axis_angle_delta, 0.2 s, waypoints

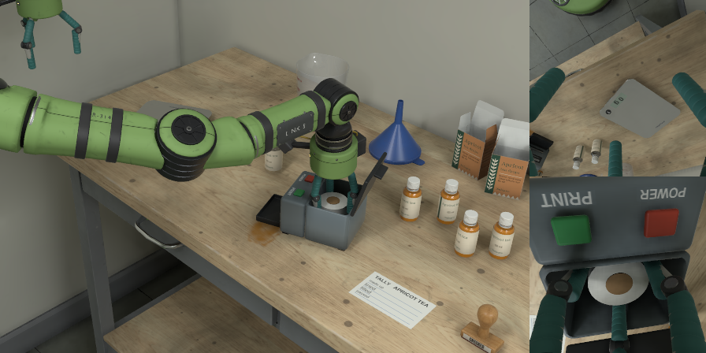R 600 -450 61, 13 5 -99, 64 76 13, 56. L 364 98 249, 0 0 -100, 0 100 0, 102. Camera -316 -1178 882, 59 59 -55, 71 -71 1

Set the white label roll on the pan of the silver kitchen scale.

right position: 0.2 -0.2 2.4; gripper: 4.8
left position: 0.0 0.0 0.0
